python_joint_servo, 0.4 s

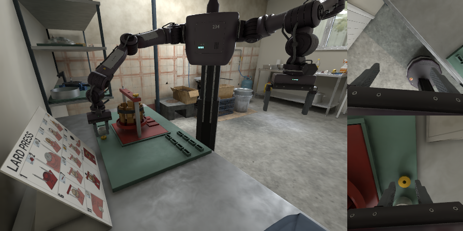R joints 77 41 -127 44 -48 23 -125, 542 -474 55, 0 0 -100, 77 -64 0, 41. L joints 112 54 -124 93 -73 12 128, 505 330 265, 0 0 -100, 0 -100 0, 110. Torso joints 863. Base. Camera 1139 133 451, -88 -30 -36, -32 95 0
right.servo_j([1.347, 0.722, -2.211, 0.764, -0.846, 0.402, -2.189])
right.gripper.move(0.041)
left.servo_j([1.955, 0.935, -2.165, 1.629, -1.277, 0.208, 2.229])
left.gripper.move(0.110)
torso.move(0.863)
base.move(0.000, 0.000, 0.000)

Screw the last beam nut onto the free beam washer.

right.servo_j([1.280, 0.671, -2.209, 0.679, -0.808, 0.429, -2.174])
right.gripper.move(0.001)
left.servo_j([1.956, 0.936, -2.165, 1.631, -1.277, 0.207, 2.230])
